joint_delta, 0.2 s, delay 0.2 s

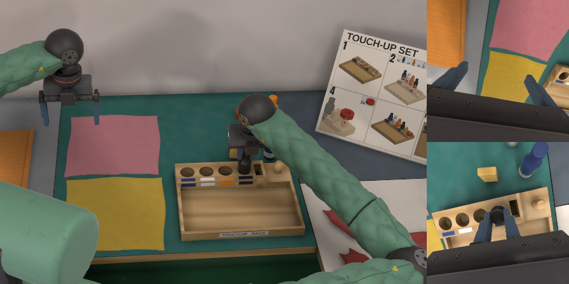R joints 52 68 -44 111 -112 87 -144, 761 -474 915, 34 0 -94, -1 -100 0, 22. L joints 87 22 -75 92 -93 103 -110, 799 -38 1017, 0 0 -100, 0 -100 0, 110. Torso joints 582. Base. Camera -585 -182 2127, 75 -11 -65, -11 -99 5

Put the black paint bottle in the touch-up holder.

R500500500499502499494513 B500500500
